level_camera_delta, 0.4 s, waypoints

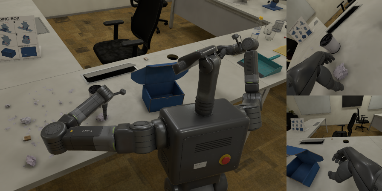R 433 702 1258, -62 76 -19, -29 0 96, 37, tips 15 21 124, 21 73 125, 4 72 125, -12 73 122, -28 75 109. L -173 909 1010, 0 100 0, 45 0 -89, 86, tips 15 4 124, 21 -97 125, 4 -97 126, -13 -98 122, -27 -96 107. Base. Camera 963, 3 61 79, 100 -6 0

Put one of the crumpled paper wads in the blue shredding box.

R500500500500500500499t500500500i500500500m500500500r500500500l500500500 L500520500500500500502t500501500i500500500m500499500r500499500l499497498 B500500500
